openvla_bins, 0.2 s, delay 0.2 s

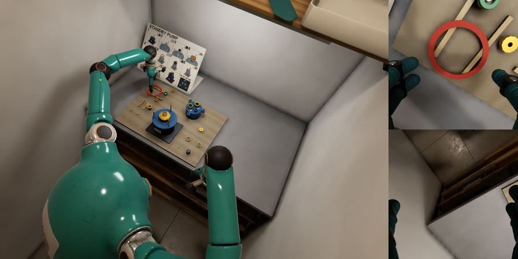R 39 210 822, -11 57 82, -49 -75 45, 126, tips 0 -75 146, 12 74 147, -12 74 147. L -259 -279 1472, -9 56 82, 2 82 -57, 88, tips 0 56 146, 12 -49 147, -12 -49 147. Base. Camera 1145, 11 -57 -82

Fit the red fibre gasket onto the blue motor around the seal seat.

128 128 128 128 128 128 255 128 128 128 128 128 128 128 128 128 124 126 130 131 108 99 115 128 124 126 128 134 123 128 134 123 128 128 128
